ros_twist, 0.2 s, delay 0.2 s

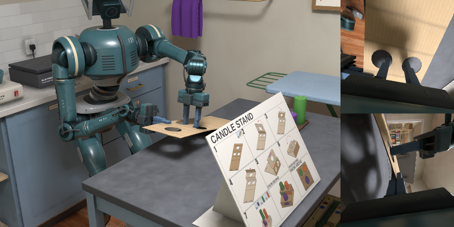R 550 -66 899, 97 22 2, -6 17 98, 1. L 599 10 897, 5 -17 -98, 97 26 1, 38. Camera 1744 -941 1498, -75 56 -35, 61 80 -3

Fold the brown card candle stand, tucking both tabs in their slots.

right_twist: {linear: {x: 0.000, y: 0.000, z: 0.000}, angular: {x: -0.11, y: -0.02, z: -0.01}}
right_gripper: {position: 0.000}
left_twist: {linear: {x: -0.005, y: 0.021, z: 0.073}, angular: {x: 0.03, y: -0.06, z: -0.07}}
left_gripper: {position: 0.037}
